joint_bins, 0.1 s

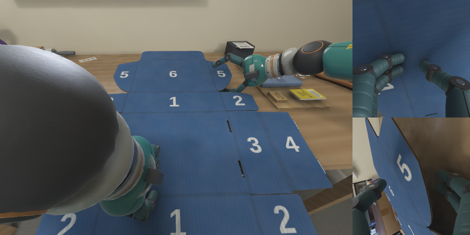R joints 50 43 -47 66 -69 27 -59, 647 -154 813, 57 66 -48, -31 -37 -87, 80, tips 0 -49 146, 12 48 147, -12 49 147. L joints 47 34 -71 127 -152 96 78, 308 50 766, 30 -7 -95, 93 -22 31, 24, tips 0 21 145, 12 -19 146, -12 -20 146. Torso joints 477. Base. Head 0 42. Camera 191 0 1037, 74 0 -67, 0 -100 0

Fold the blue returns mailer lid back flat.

129 128 125 130 125 125 133 164 128 128 128 128 128 128 128 128 128 129 128 129 129 129 129 128 56 128 128 128 128 128 128 128 128 128 128 128 128 128 128 128
